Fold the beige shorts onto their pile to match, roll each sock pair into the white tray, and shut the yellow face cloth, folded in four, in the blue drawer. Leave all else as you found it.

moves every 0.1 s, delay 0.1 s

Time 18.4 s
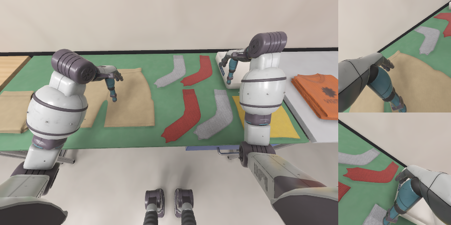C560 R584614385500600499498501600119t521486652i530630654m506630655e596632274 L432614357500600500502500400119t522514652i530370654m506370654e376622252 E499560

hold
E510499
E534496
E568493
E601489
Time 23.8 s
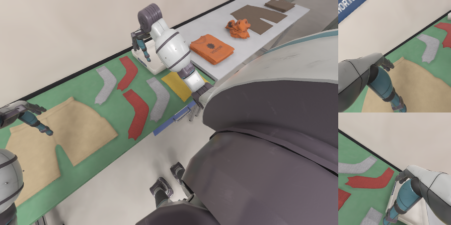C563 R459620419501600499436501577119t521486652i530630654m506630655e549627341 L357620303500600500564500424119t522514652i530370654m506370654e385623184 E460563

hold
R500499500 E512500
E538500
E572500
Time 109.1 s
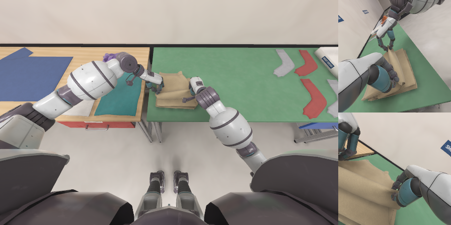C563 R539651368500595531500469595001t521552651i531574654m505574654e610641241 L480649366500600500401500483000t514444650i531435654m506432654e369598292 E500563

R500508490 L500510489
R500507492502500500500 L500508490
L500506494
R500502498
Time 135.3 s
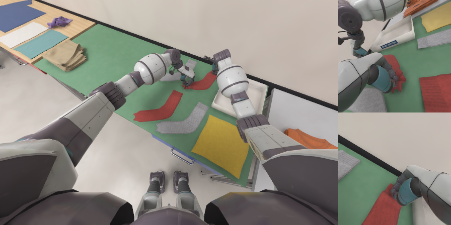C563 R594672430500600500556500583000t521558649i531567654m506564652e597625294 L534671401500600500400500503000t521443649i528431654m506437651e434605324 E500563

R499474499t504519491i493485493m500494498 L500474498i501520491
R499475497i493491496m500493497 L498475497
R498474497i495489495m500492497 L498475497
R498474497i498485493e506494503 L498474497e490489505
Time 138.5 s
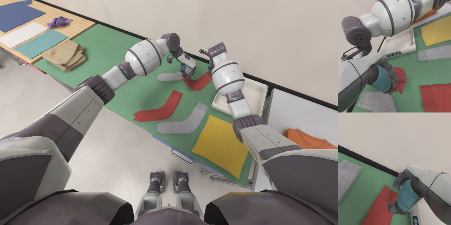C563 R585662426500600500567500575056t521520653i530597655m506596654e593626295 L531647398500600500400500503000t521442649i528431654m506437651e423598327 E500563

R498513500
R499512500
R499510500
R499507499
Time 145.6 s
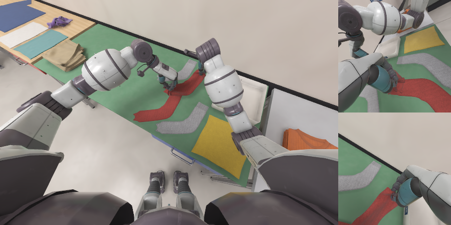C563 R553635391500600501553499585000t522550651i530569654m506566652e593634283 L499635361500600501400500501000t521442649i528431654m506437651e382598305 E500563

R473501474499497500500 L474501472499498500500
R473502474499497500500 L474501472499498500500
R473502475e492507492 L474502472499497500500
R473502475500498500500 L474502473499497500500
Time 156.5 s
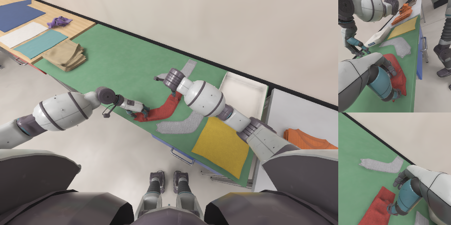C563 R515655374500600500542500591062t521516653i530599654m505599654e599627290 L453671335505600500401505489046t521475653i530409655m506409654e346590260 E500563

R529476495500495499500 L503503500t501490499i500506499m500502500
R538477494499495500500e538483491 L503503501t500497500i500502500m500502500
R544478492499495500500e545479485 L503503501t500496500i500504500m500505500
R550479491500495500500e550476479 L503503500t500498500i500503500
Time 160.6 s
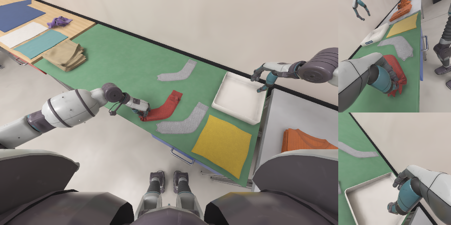C563 R622621356500600500500500600055t521520653i530596655m506596654e673529233 L459669335495600499401495489000t520454654i529435655m506437654e350593266 E500563

L507492501499500510500
L510494501499500513500
L511494501498500515500
L514494501498500515500t505463484
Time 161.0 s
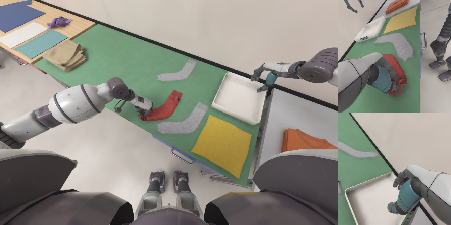C563 R622621356500600500500500600055t521520653i530596655m506596654e674529233 L461666336480598498403480489000t520454654i529435655m506437654e355595273 E500563

L515495502498500516500
L516497502498501516500
L515499501498501516500m500510495
L514501501498500515500
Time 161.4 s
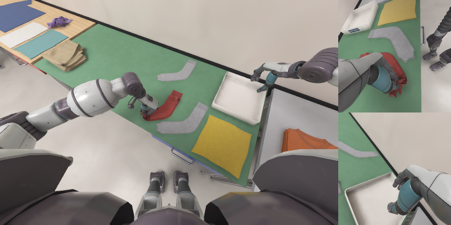C563 R622621356500600500500500600055t521520653i530596655m506596654e673529233 L465663336460591495409459490000t520454654i529435655m506437654e365600286 E500563

L514502502499500515500
L513504502499500514500
L512505500499500514500
L511506501499500512500i500525489
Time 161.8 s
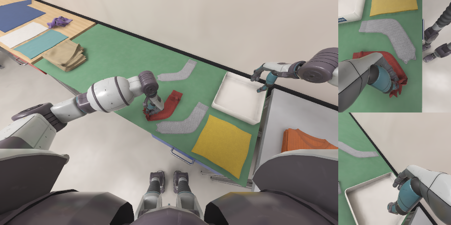C563 R622621356500600500500500600055t521520653i530596655m506596654e673529233 L470664337442581494420441491000t520453654i529435655m505438654e378604297 E500563

L511507501499501511500
L509507500498500510500
L507506500499500508500
L505504500
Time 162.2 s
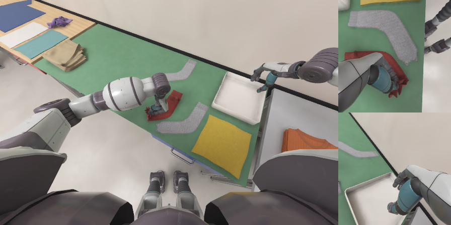C563 R622621356500600500500500600055t521520653i530596655m506596654e673529233 L474666337429570492430429493000t520454654i528436655m505438653e389607304 E500563

L502502500500500502500m502509495
R499500500
hold
hold
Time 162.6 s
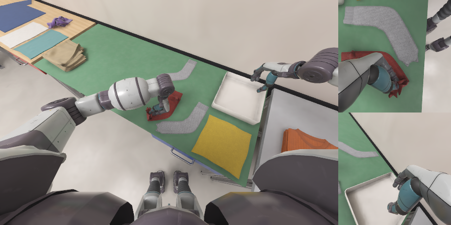C563 R622621356500600500500500600055t521520653i530596655m506596654e673529233 L475667337426567492434426493000t520454654i528436655m507438654e392607306 E500563

Lm500510495
L501501500
L503501500500501501500
L505501500500501502500
L506502501500500503500
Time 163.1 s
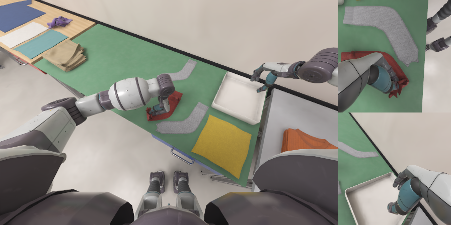C563 R622621356500600500500500600055t521520653i530596655m506596654e674529233 L475667337426566492434425493000t520454654i528436655m506438654e393607306 E500563

L506502501e509497509
L507502501500500503500e509494512
L506502501500500503500e508492512
L506502500499500502500e507493510
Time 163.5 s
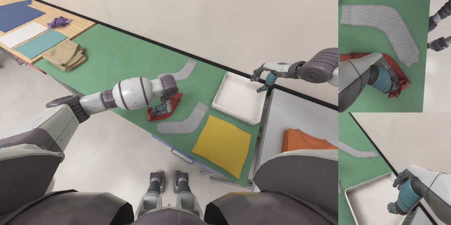C563 R622621356500600500500500600055t521520653i530596655m506596654e673529233 L478667337423563492437423493000t520454654i528436655m506438654e397606309 E500563

Lt505466485i500521490m501507495e504493508
Lt503481492i501509495m500499498
L499499500t502498498i501491501m500490501
L498498500t501505500i499490500m500488502
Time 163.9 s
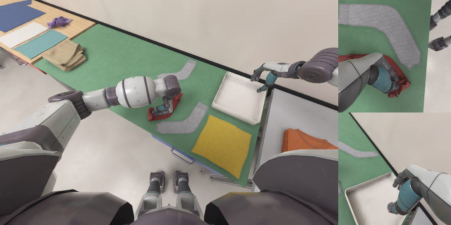C563 R622621356500600500500500600055t521520653i530596655m506596654e673529233 L479668337422562492439421494000t521453654i531435655m506437653e398604313 E500563

L498498500t501501501i499497500m500496502
L498498500t500504501i500498499m500497500
L499498500t500503500i500498500m500497500
L499498500t500507500i500494500m500493500
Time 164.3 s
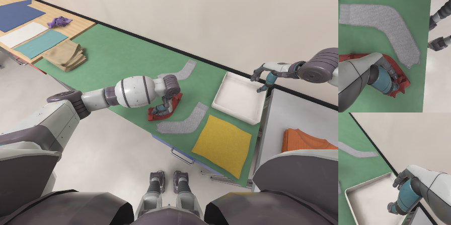C563 R622621356500600500500500600055t521520653i530596655m506596654e673529233 L479667337422562492438422494006t522455654i530429655m506429655e398604312 E500563

L499498500t500502500i500499500m500499500
L498498500t500503500i500497500m500497500
L498498500
Lt500505500i500494500m500494500
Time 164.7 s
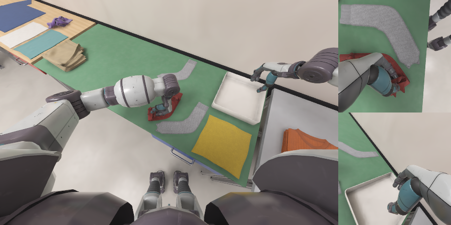C563 R622621356500600500500500600055t521520653i530596655m506596654e673529233 L478666337422562492438422494015t521460653i530425655m506424655e397603312 E500563

L505496500t500502500i500498500m500499500e504493508
L516493501t500504500i500496500m500496500e513486518
L521489503500500499500t500502500i500499500m500498500e515487517
L517487502500500497500t500505500i500495500m500495500
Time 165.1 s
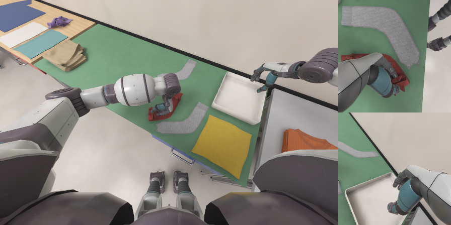C563 R622621356500600500500500600055t521520653i530596655m506596654e674529233 L481664338422562492438422494023t521463653i530420655m506420654e399600316 E500563

L508486501501499493500t500507500i500493500m500493500
L503484500501500489500t500509500i500491500m500491500
L499483500501500486500m500494500
L498482500502500485500
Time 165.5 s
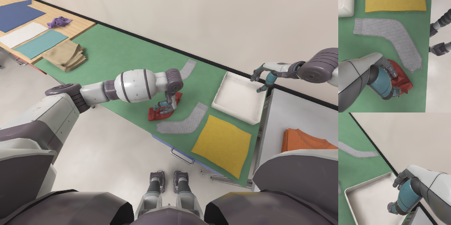C563 R622621356500600500500500600055t521520653i530596655m506596654e673529233 L485659338428569492432427493038t521471653i530413655m506412654e398598317 E500563

L498483500502499485500
L499485500501500484500
L498489500501500484500
L497492499501500484500
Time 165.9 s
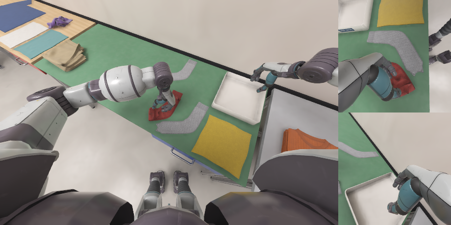C563 R622621356500600500500500600055t521520653i530596655m506596654e673529233 L486652338445583494417444491045t521474653i530410655m506409655e387596311 E500563

L495495499502500483500
L493498499502499483500
L490500499501499483500
L488501499501500483500
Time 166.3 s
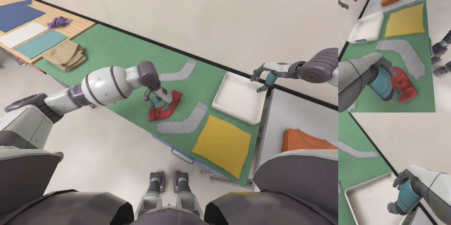C563 R622621356500600500500500600055t521520653i530596655m506596654e673529233 L485650338466594497407466490045t521474653i530409655m506409655e374596300 E500563

L485500499502500484500
L483501498502500484500
L482501498501500485500
L481502497501500486500
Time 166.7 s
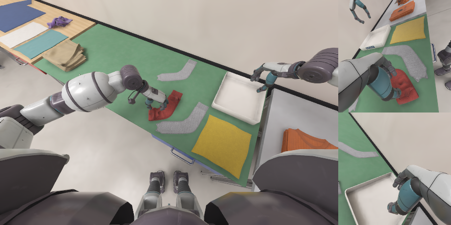C563 R622621356500600500500500600055t521520653i530596655m506596654e673529233 L481650338488599499401488490045t521474653i530409655m506409655e361594286 E500563

L482502498501500487500
L482502498501500488500
L484502499501500489500
L485502498501500490500
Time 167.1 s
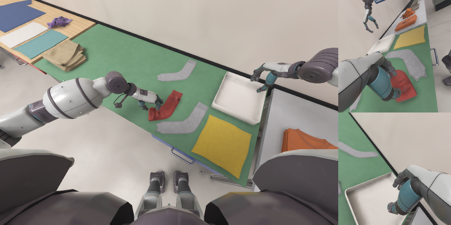C563 R622621356500600500500500600055t521520653i530596655m506596654e673529233 L474650337507600501401507490045t521474653i530409655m506409655e352590274 E500563

L489502499501499493500
hold
hold
hold
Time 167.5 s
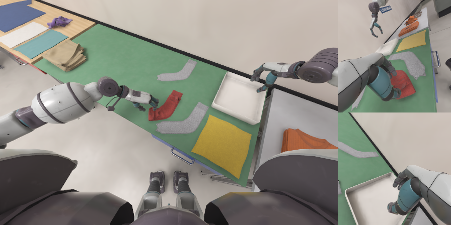C563 R622621356500600500500500600055t521520653i530596655m506596654e674529233 L470651337517598502402517489045t521474653i530409655m506409655e348587267 E500563

hold
L498500500500501498500t500498500i500501500
L496500500500501495500t501494499i500504499m500502499e496496495
L494501500500501493500t500498500i500502500m500502500
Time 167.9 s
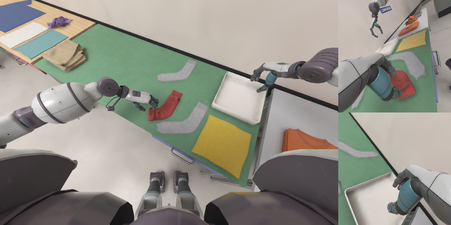C563 R622621356500600500500500600055t521520653i530596655m506596654e673529233 L470651337518598502402518490044t521474653i530410655m506409655e347587267 E500563

L494503500500501492500t500498500i500502500m500501500
L495504500500501492500t500502500i500499500m500501500
L495505500501501491500m500501500
L495506501501501490500
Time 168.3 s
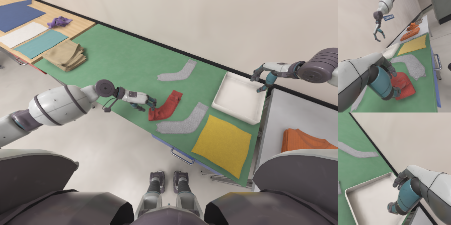C563 R622621356500600500500500600055t521520653i530596655m506596654e674529233 L468652337529596502405529491039t521471653i530412655m506411654e346587263 E500563

L495508500501501490500
L496510501501501489500
L497511500501502489500i500501500
L498512500501502490500
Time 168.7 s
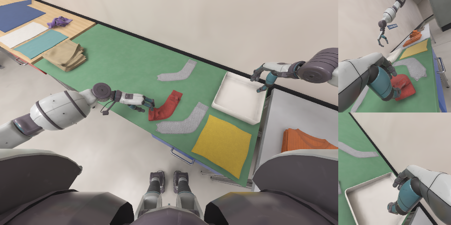C563 R622621356500600500500500600055t521520653i530596655m506596654e673529233 L467654337542590503410543493041t521472653i530411654m506412654e346591258 E500563

L498512500501501490500
L498513500500501490500e508517492
L499514500500501491500
L501514500501501493500
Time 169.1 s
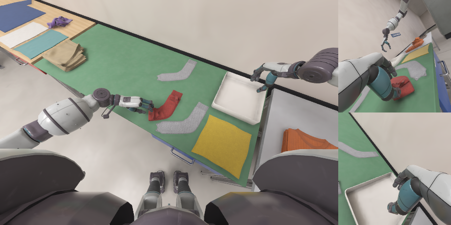C563 R622621356500600500500500600055t521520653i530596655m506596654e673529233 L466659337556583502417556496040t521472653i530412654m506412654e349598253 E500563

L503515500501501496500
L507516500500500498500
L509515501
L507510500
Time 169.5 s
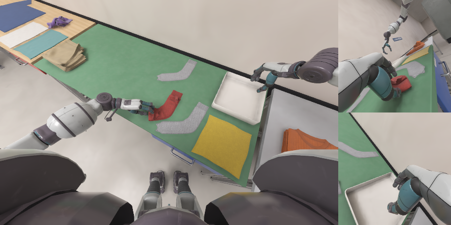C563 R622621356500600500500500600055t521520653i530596655m506596654e674529233 L468665337562579502421562497040t521472653i530412654m506412654e353605251 E500563

hold
hold
hold
hold
hold
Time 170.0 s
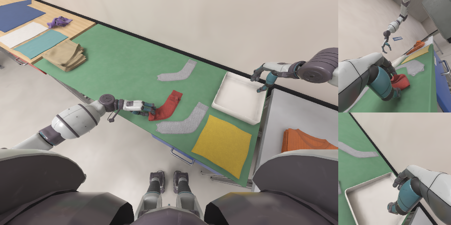C563 R622621356500600500500500600055t521520653i530596655m506596654e673529233 L469667337562579502421562497040t521472653i530412654m506412654e355607252 E500563

L500500499
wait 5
L500501500t500498500i500502500m500503500
L499503500t500495500i500503500m500502500
L499503500t501482496i500511497m500506498
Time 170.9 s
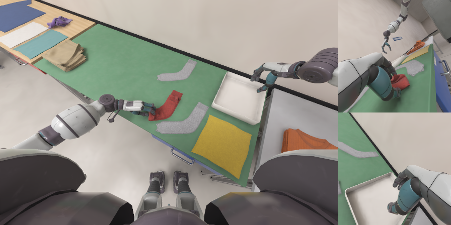C563 R622621356500600500500500600055t521520653i530596655m506596654e673529233 L469667337562579502421562497039t521472653i530413654m506413654e355607251 E500563

L500502500t503470492i500519495m500509497
L500502500t503471491i500519495m500511497
L500502500t502481493m500509498
L500502500t501486495i499512497m500507499
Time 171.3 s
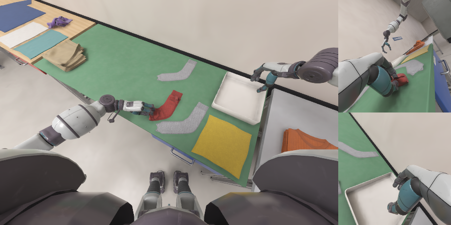C563 R622621356500600500500500600055t521520653i530596655m506596654e673529233 L469669337562579502421562497003t523448648i530427651m506422652e355608251 E500563

L500501500t501486495i499513496m500506499
L499501500t502484494i499515495m500506499
L499501500t502483493i500516494m500507499
L500502500t502482493i500518494
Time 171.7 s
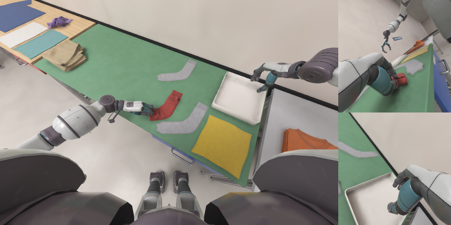C563 R622621356500600500500500600055t521520653i530596655m506596654e673529233 L469669337562579502421562497000t523447649i529427653m506428651e355608251 E500563

Lt502481492m501507498
Lt502480492i499519494
L501500500t503479491i499519492m501507497
Li499520492m500508497
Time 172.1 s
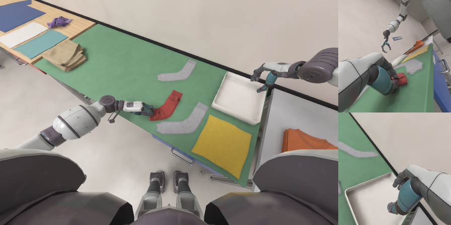C563 R622621356500600500500500600055t521520653i530596655m506596654e673529233 L469670337562579502421562497000t522448650i530428654m506430652e356608251 E500563

Lt503478490
hold
Lt503477490
Li500521492
hold
Lm501508497
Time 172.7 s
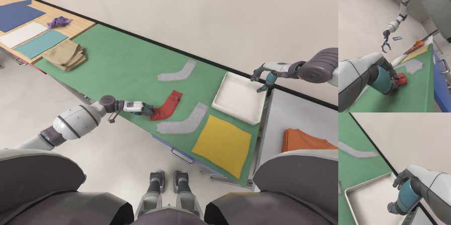C563 R622621356500600500500500600055t521520653i530596655m506596654e673529233 L469670337562579502421562497000t522447650i531429654m506431653e356608251 E500563

Lt503476490
hold
L501499500500500504500t503475489i498521491m500509496
L501497500500500507500e492486510
L502495501500500510500i497522491
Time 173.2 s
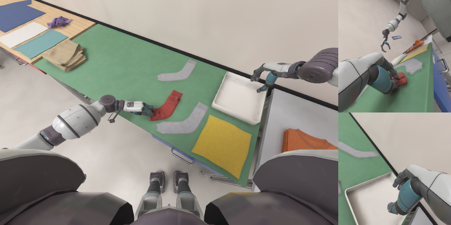C563 R622621356500600500500500600055t521520653i530596655m506596654e674529233 L469669336559581502419559497000t523447651i532429654m506432653e355607252 E500563

L503496500499500511500
L504495500499499512500
L504494500499499513500t504474488m501509496
L504494500500500514500
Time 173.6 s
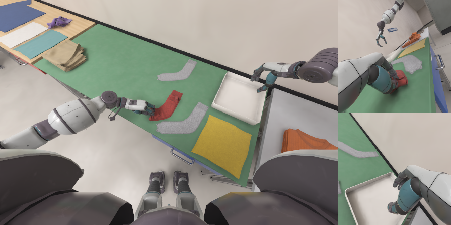C563 R622621356500600500500500600055t521520653i530596655m506596654e673529233 L470668336545589502411545495000t521448651i530430655m505433653e352600257 E500563

L506494500499500515500i499522490
L507493500499499516500
L508492501499498517500
L509492501498498518500
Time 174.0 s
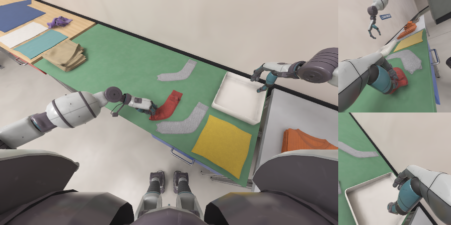C563 R622621356500600500500500600055t521520653i530596655m506596654e673529233 L472666336524597501403524494000t521448651i529430654m506433653e350593266 E500563

L511491501498498519500
L512492501498497520500
L512494502498497520500
L513496502498497520500e525505536
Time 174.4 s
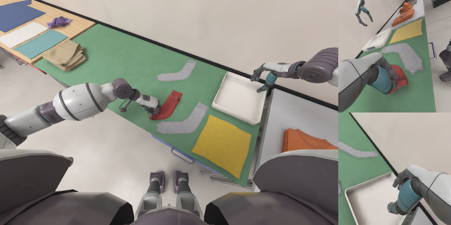C563 R622621356500600500500500600055t521520653i530596655m506596654e673529233 L475663337497600499401497490000t521448651i529430654m506433653e355592277 E500563

L514497502498497520500
L514498502498497519500
L514501502497497518500
L514502502497497518500
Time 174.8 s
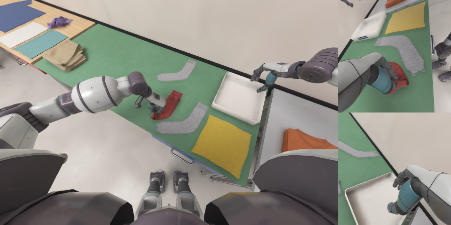C563 R622621356500600500500500600055t521520653i530596655m506596654e673530233 L479662338471595495406470486000t521448651i529430654m506433653e366595292 E500563

L515502503497497517500
L514502503497497517500
L513503503497497517500
L512503502497497515500
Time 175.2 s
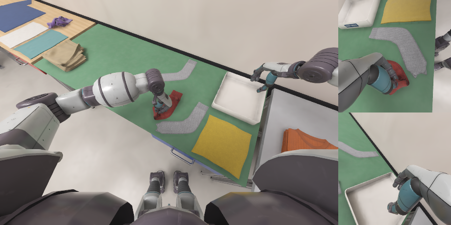C563 R622621356500600500500500600055t521520653i530596655m506596654e673529233 L484663339449585489416448483000t521448651i529430654m506433653e381598305 E500563

L511504502497498513500
L510505502497498512500
L509506502497497512500
L508506503497497511500
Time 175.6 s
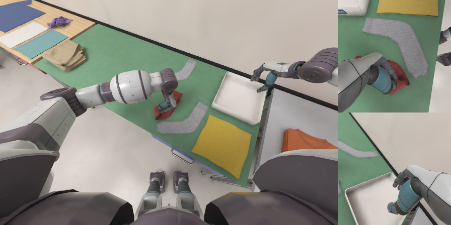C563 R622621356500600500500500600055t521520653i530596655m506596654e673529233 L487664339434574484429432483000t521448651i529430654m506433653e395600314 E500563

L508506503498498509500
L507507502498499508500
L505506501499499507500
L503503501499499504500
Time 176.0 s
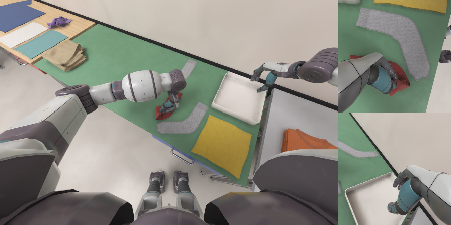C563 R622621356500600500500500600055t521520653i530596655m506596654e673529233 L490666340426564479439423483000t521448651i528430654m506433653e405601318 E500563

L501501500
hold
hold
hold
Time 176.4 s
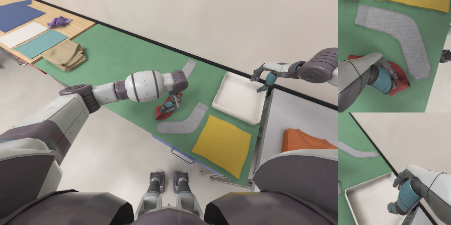C563 R622621356500600500500500600055t521520653i530596655m506596654e674529233 L490667340425562478441421483000t521448651i528430654m506433653e408602319 E500563

L502501501500498501500
L504502503500495501500
L505503504500493501500
L505503504500493501500
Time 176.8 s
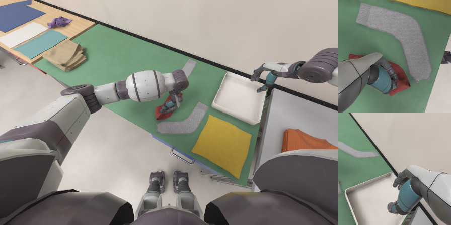C563 R622621356500600500500500600055t521520653i530596655m506596654e673529233 L491667341425561475442421480000t521448651i528430654m506433653e409602319 E500563

L505502503500494501500e505497505
L504501503500494500500e503493507
L502500502500496500500t503482493i501516494m501504498e501494504
L500499500t502498499i501504498m500497500
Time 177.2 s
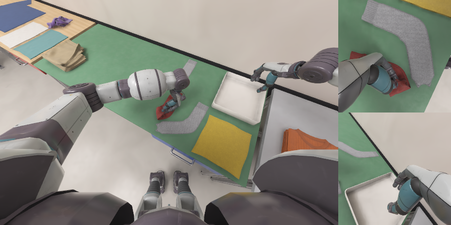C563 R622621356500600500500500600055t521520653i530596655m506596654e673529233 L493668342427560468445420476000t521448651i529430654m506433653e411601321 E500563

L499498499t501509502i501496500m500493501
L498498499t500508502i500498500m500496501
Lt500511502i500494501m500494501
L499498500t500505501i500497501
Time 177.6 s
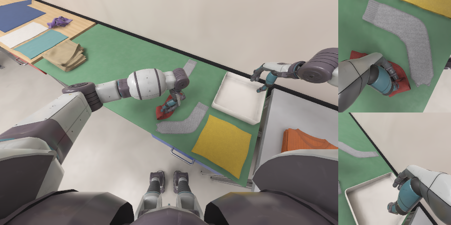C563 R622621356500600500500500600055t521520653i530596655m506596654e673529233 L493667342427560468445420475007t522456653i530428654m506428654e411601321 E500563

L499498499t500505500i500495500m500492501
L498498499t500501500i500499500m500495501
Lt500503500i500496500m500493501
L499499500t500502500i500499500
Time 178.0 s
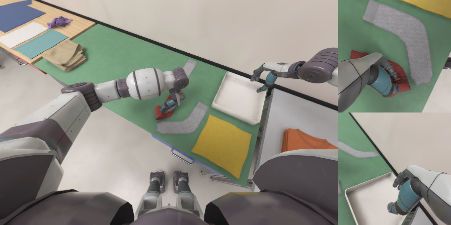C563 R622621356500600500500500600055t521520653i530596655m506596654e673529233 L492666342427561468445420475018t521461653i530423655m506422654e410600321 E500563

L499498500t500505500i500496500m499492500
L500497500t500502500i500499500m499495501
L508494504t500504500i500496500m500493501e507490510
L516490507t500502500i500498500m500495501e513482517
